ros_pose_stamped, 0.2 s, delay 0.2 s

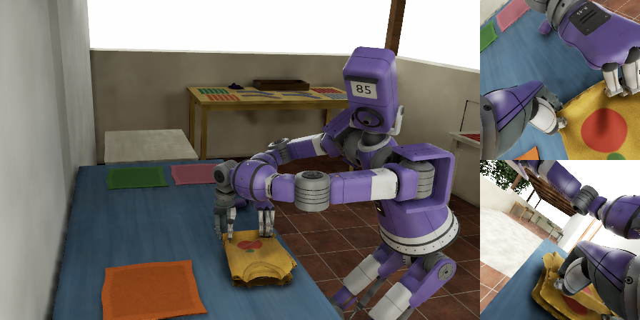R 419 -37 869, 1 50 -87, 3 87 50, 2, tips 14 38 123, 16 56 126, 4 55 126, -13 49 122. L 555 -43 868, 2 47 -88, 3 88 47, 3, tips 17 -40 123, 23 -59 126, 5 -59 125, -13 -51 122. Base. Camera 883 1159 1560, -27 -91 -32, -96 27 5
right_pose: {position: {x: 0.4187, y: -0.0371, z: 0.8689}, orientation: {x: 0.016, y: 0.966, z: 0.258, w: 0.003}}
right_gripper: {position: 0.0023}
right_thumb: {thumb_x: 0.0135, thumb_y: 0.0382, thumb_z: 0.1232}
right_index: {index_x: 0.0162, index_y: 0.0563, index_z: 0.1260}
right_middle: {middle_x: 0.0037, middle_y: 0.0548, middle_z: 0.1256}
right_ring: {ring_x: -0.0125, ring_y: 0.0492, ring_z: 0.1223}
left_pose: {position: {x: 0.5545, y: -0.0432, z: 0.8685}, orientation: {x: 0.017, y: 0.970, z: 0.241, w: 0.005}}
left_gripper: {position: 0.0031}
left_thumb: {thumb_x: 0.0171, thumb_y: -0.0404, thumb_z: 0.1227}
left_index: {index_x: 0.0227, index_y: -0.0585, index_z: 0.1259}
left_middle: {middle_x: 0.0045, middle_y: -0.0585, middle_z: 0.1254}
left_ring: {ring_x: -0.0128, ring_y: -0.0515, ring_z: 0.1220}
base: {forward: 0.0000, left: 0.0000, turn_left: 0.000}

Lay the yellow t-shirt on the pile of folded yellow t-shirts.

right_pose: {position: {x: 0.4203, y: -0.0434, z: 0.8647}, orientation: {x: 0.017, y: 0.966, z: 0.257, w: 0.003}}
right_gripper: {position: 0.0118}
right_thumb: {thumb_x: 0.0152, thumb_y: 0.0336, thumb_z: 0.1243}
right_index: {index_x: 0.0209, index_y: 0.0603, index_z: 0.1251}
right_middle: {middle_x: 0.0039, middle_y: 0.0606, middle_z: 0.1251}
right_ring: {ring_x: -0.0126, ring_y: 0.0602, ring_z: 0.1213}
left_pose: {position: {x: 0.5566, y: -0.0479, z: 0.8656}, orientation: {x: 0.018, y: 0.971, z: 0.240, w: 0.002}}
left_gripper: {position: 0.0135}
left_thumb: {thumb_x: 0.0154, thumb_y: -0.0324, thumb_z: 0.1239}
left_index: {index_x: 0.0207, index_y: -0.0613, index_z: 0.1250}
left_middle: {middle_x: 0.0043, middle_y: -0.0614, middle_z: 0.1254}
left_ring: {ring_x: -0.0127, ring_y: -0.0622, ring_z: 0.1219}
